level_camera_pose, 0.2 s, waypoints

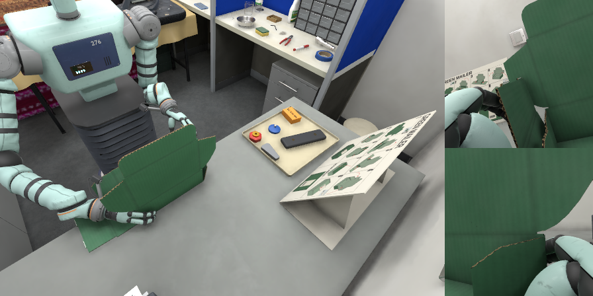R -204 646 314, 73 52 44, 64 -32 -70, 54, tips 17 6 101, 18 72 105, 3 72 105. L -122 579 541, 16 70 -69, -79 51 34, 81, tips 12 11 103, 17 -89 104, 4 -90 105. Base. Camera 1484, 2 75 66, 100 -3 0
R449662329573552544564468430054t500500500i500500500m500500500 L469645385516570431421551534081t500500500i500500500m500500500 B500500500

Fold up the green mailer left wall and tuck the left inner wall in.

R449664328573553543565467431059t472495495 L470644381517570431428557540081i501500500
